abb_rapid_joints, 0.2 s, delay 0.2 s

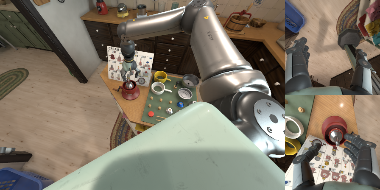R joints 104 31 -115 89 -70 13 70, 585 -190 220, 1 3 -100, 22 97 3, 64, tips 0 -41 145, 23 39 146, 0 40 146, -23 39 147. L joints 5 139 -14 131 -50 32 -137, 348 439 364, 0 0 -100, 0 -100 0, 126, tips 0 76 145, 23 -74 147, 0 -74 147, -23 -74 147. Torso joints 828. Base. Head -29 57. Camera 116 -31 740, 47 -26 -84, -48 -88 0
T_ROB_R: MoveAbsJ [104.3,30.8,-115.4,88.6,-70.4,13.2,70.4], vmax, fine, tool0;
T_ROB_R: g_MoveTo 63.5;
T_ROB_R: Set_thumb [0.0,-41.2,144.9];
T_ROB_R: Set_index [23.0,39.0,146.1];
T_ROB_R: Set_middle [0.0,40.0,146.4];
T_ROB_R: Set_ring [-23.0,39.3,146.6];
T_ROB_L: MoveAbsJ [5.3,139.0,-14.2,130.6,-50.2,31.6,-136.5], vmax, fine, tool0;
T_ROB_L: g_MoveTo 126.1;
T_ROB_L: Set_thumb [0.0,75.7,144.9];
T_ROB_L: Set_index [23.0,-74.1,146.5];
T_ROB_L: Set_middle [0.0,-74.1,146.5];
T_ROB_L: Set_ring [-23.0,-74.1,146.5];
Set_torso [827.6];
Set_base [0.0,0.0,0.0];
Set_head [-28.6,57.3];

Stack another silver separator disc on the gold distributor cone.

T_ROB_R: MoveAbsJ [105.8,45.0,-116.6,108.4,-70.6,6.1,72.0], vmax, fine, tool0;
T_ROB_R: Set_thumb [0.0,-41.6,144.9];
T_ROB_R: Set_index [23.0,39.4,146.2];
T_ROB_R: Set_middle [0.0,39.6,146.4];
T_ROB_R: Set_ring [-23.0,39.6,146.6];
T_ROB_L: MoveAbsJ [5.2,139.1,-14.2,130.5,-50.3,31.7,-136.5], vmax, fine, tool0;
Set_torso [826.7];
